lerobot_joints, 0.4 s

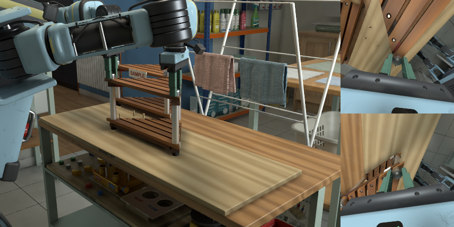R joints 124 39 -101 99 -80 86 114, 499 -188 222, 1 0 -100, -82 -57 -1, 26. L joints 116 37 -89 110 96 -93 -166, 443 146 224, 0 0 -100, -85 -52 0, 26. Torso joints 463. Base. Camera -150 -1176 510, 51 81 -29, 84 -54 0
{"right_j1.pos": 123.8, "right_j2.pos": 38.6, "right_j3.pos": -101.5, "right_j4.pos": 99.4, "right_j5.pos": -79.8, "right_j6.pos": 85.6, "right_j7.pos": 114.2, "right_grip.pos": 24, "left_j1.pos": 115.5, "left_j2.pos": 37.3, "left_j3.pos": -89.0, "left_j4.pos": 109.9, "left_j5.pos": 96.4, "left_j6.pos": -92.9, "left_j7.pos": -165.9, "left_grip.pos": 23, "t1.pos": 463.3, "forward.pos": 0.0, "left.pos": 0.0, "turn_left.pos": 0.0}

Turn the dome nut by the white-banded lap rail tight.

{"right_j1.pos": 123.4, "right_j2.pos": 38.7, "right_j3.pos": -101.0, "right_j4.pos": 99.2, "right_j5.pos": -80.0, "right_j6.pos": 85.7, "right_j7.pos": 109.1, "right_grip.pos": 0, "left_j1.pos": 115.2, "left_j2.pos": 37.5, "left_j3.pos": -88.8, "left_j4.pos": 109.9, "left_j5.pos": 96.5, "left_j6.pos": -92.6, "left_j7.pos": -162.2, "left_grip.pos": 0, "t1.pos": 463.2, "forward.pos": 0.0, "left.pos": 0.0, "turn_left.pos": 0.0}
